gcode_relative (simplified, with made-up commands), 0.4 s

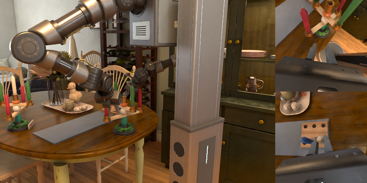R 603 -84 109, 56 28 -78, 45 -89 0, 19. L 195 232 185, 43 -48 -76, -75 -66 0, 30. Base. Camera -740 749 525, 79 -56 -23, -58 -82 0

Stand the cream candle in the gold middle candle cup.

T1 G91 G1 X-20.6 Y4.2 Z58.6 A-0.1 B0.2 C2.3 S8.4
